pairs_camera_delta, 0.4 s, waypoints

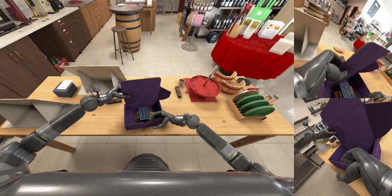R 35 150 589, -85 52 4, -42 -73 55, 45, tips 15 17 124, 21 77 126, 4 77 126, -12 77 121, -28 79 110. L -117 -21 619, 91 21 35, 5 79 -62, 4, tips 14 -34 123, 21 -52 125, 4 -53 124, -13 -62 121, -28 -53 109. Base. Head 0 52. Camera 1465, 0 -62 -78

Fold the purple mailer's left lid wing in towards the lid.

R: position x=+1 y=+4 z=+3 rotation rx=-1.8 ry=-1.2 rz=+0.8 grip=+1 thumb thumb_x=+0 thumb_y=-1 thumb_z=+0 ring ring_x=+0 ring_y=+0 ring_z=+1 little little_x=-1 little_y=-1 little_z=-1 | L: position x=+1 y=+0 z=+0 rotation rx=-0.1 ry=+0.0 rz=+0.1 grip=+5 thumb thumb_x=+0 thumb_y=+2 thumb_z=-1 index index_x=-1 index_y=-4 index_z=+0 middle middle_x=+0 middle_y=-3 middle_z=+0 ring ring_x=+0 ring_y=-3 ring_z=+0 little little_x=+0 little_y=-3 little_z=+0 | base forward=+0 left=+0 turn_left=+0.0
